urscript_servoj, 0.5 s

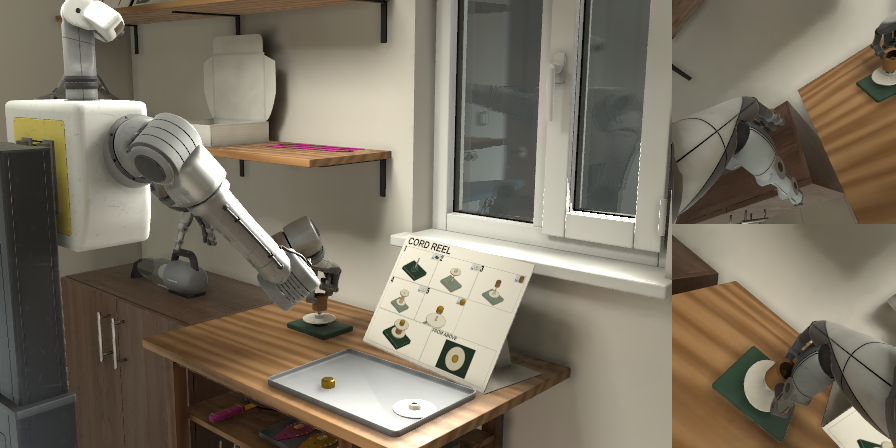R joints 38 15 -50 82 12 -68 53, 695 -17 80, -1 5 -100, 99 14 -1, 21, tips 15 23 122, 18 73 123, 7 48 68, -11 46 61. L joints 91 75 -112 127 -141 55 -79, 517 294 217, 0 0 -100, -99 -12 0, 104, tips 9 10 133, 25 -112 135, 6 -113 135, -11 -113 131. Torso joints 881. Base. Camera -703 -1446 673, 70 69 -19, 70 -72 -1
servoj([0.6691, 0.2604, -0.8676, 1.4305, 0.2157, -1.1802, 0.9178]) # right
rq_move(203) # right
set_thumb([0.015, 0.023, 0.122]) # right
set_index([0.018, 0.073, 0.123]) # right
set_middle([0.007, 0.048, 0.068]) # right
set_ring([-0.011, 0.046, 0.061]) # right
servoj([1.5893, 1.3138, -1.9527, 2.2105, -2.4629, 0.9639, -1.3873]) # left
rq_move(0) # left
set_thumb([0.009, 0.010, 0.133]) # left
set_index([0.025, -0.112, 0.135]) # left
set_middle([0.006, -0.113, 0.135]) # left
set_ring([-0.011, -0.113, 0.131]) # left
set_torso([0.881])
set_base([0.000, 0.000, 0.0000])

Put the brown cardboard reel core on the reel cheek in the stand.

servoj([0.6603, 0.2503, -0.8742, 1.3956, 0.2027, -1.1461, 0.9198]) # right
rq_move(241) # right
set_thumb([0.015, 0.032, 0.121]) # right
set_index([0.019, 0.064, 0.120]) # right
set_ring([-0.011, 0.045, 0.061]) # right
set_base([0.000, 0.000, 0.0002])
